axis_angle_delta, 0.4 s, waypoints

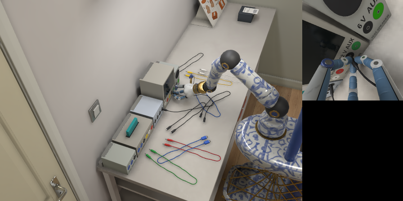R 653 -105 869, 86 2 -50, -50 -1 -86, 7, tips 0 -10 144, 10 8 145, -10 7 145. Base. Camera 68 1230 2287, 35 -61 -71, -90 -43 -8

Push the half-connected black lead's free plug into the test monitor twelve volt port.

position: 1.2 0.0 0.0; rotation: -0.73 -0.02 -0.68 0.7; gripper: 1.0; thumb: 0.0 1.0 -0.5; index: -2.8 -1.1 -2.0; middle: 2.9 -1.2 -2.1
base: 0.0 0.0 0.0
